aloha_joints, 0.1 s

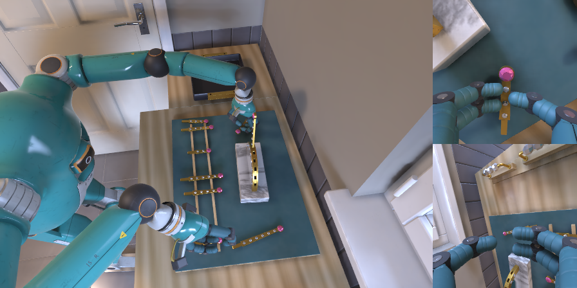R joints 144 98 -105 120 76 -71 -116, 558 -349 211, 62 -15 -77, -76 12 -64, 18, tips 0 -18 130, 12 17 130, -12 17 130. L joints 112 32 -72 37 89 -90 -13, 686 126 37, 2 -2 -100, -74 68 -3, 7, tips 0 13 130, 12 -10 131, -12 -11 131. Torso joints 396. Base. Camera 538 -531 853, 4 59 -81, 100 -10 -2
[1.961, 0.560, -1.256, 0.646, 1.552, -1.572, -0.232, 0.05, 0.000, 0.013, 0.130, 0.012, -0.010, 0.131, -0.012, -0.011, 0.131, 2.518, 1.713, -1.831, 2.091, 1.326, -1.245, -2.028, 0.15, 0.000, -0.018, 0.130, 0.012, 0.017, 0.130, -0.012, 0.017, 0.130, 0.396, 0.000, 0.000, 0.000]

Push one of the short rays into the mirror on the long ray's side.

[1.963, 0.608, -1.248, 0.745, 1.542, -1.563, -0.237, 0.00, 0.000, 0.005, 0.125, 0.012, -0.004, 0.128, -0.012, -0.005, 0.128, 2.518, 1.713, -1.830, 2.092, 1.326, -1.246, -2.027, 0.15, 0.000, -0.018, 0.130, 0.012, 0.017, 0.130, -0.012, 0.017, 0.130, 0.396, 0.000, 0.000, 0.000]
